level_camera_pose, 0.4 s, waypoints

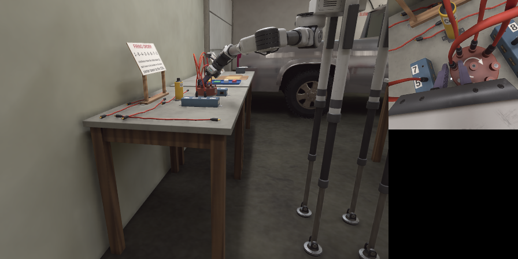R 48 187 1476, -60 74 30, 45 0 89, 24. Base. Camera 1102, -1 31 95, 100 3 0
R512547619440574530545500589024 B500500500

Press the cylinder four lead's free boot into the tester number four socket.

R513546618
